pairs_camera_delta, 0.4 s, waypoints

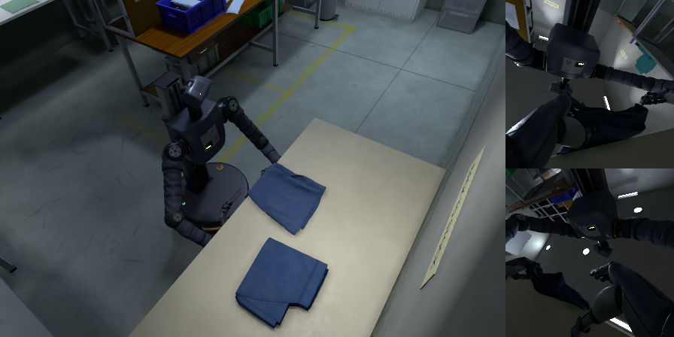R -79 220 1744, 74 -64 -21, -63 -77 14, 96, tips 15 -11 123, 21 103 125, 3 104 125, -13 105 122, -28 103 103. L 70 58 1835, -38 26 -89, 78 60 -16, 0, tips 15 -45 121, 19 -61 126, 3 -59 126, -13 -53 122, -27 -54 109. Base. Camera 2147, -7 -63 -77

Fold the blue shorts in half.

R: position x=+0 y=+0 z=-1 thumb thumb_x=+0 thumb_y=+0 thumb_z=+1 index index_x=+0 index_y=+1 index_z=+0 middle middle_x=+0 middle_y=+0 middle_z=+0 ring ring_x=+0 ring_y=+0 ring_z=-1 little little_x=+0 little_y=+0 little_z=+0 | L: position x=+0 y=-1 z=+0 rotation rx=-0.1 ry=+0.0 rz=+0.1 grip=-1 thumb thumb_x=+4 thumb_y=-22 thumb_z=-11 index index_x=+0 index_y=+20 index_z=-8 middle middle_x=+1 middle_y=+10 middle_z=-4 ring ring_x=+0 ring_y=+1 ring_z=+0 little little_x=+0 little_y=+0 little_z=+0 | base forward=+0 left=+0 turn_left=+0.0
